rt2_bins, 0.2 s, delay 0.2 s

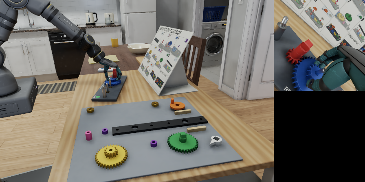R 553 -10 40, 0 0 -100, 94 -35 0, 32, tips 12 16 104, 20 59 105, 5 62 105. Base. Camera 359 -946 363, 30 87 -39, 94 -34 -4

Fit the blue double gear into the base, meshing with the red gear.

0 128 129 128 128 128 128 116 128 123 128 128 134 128 128 132 128 128 128 128
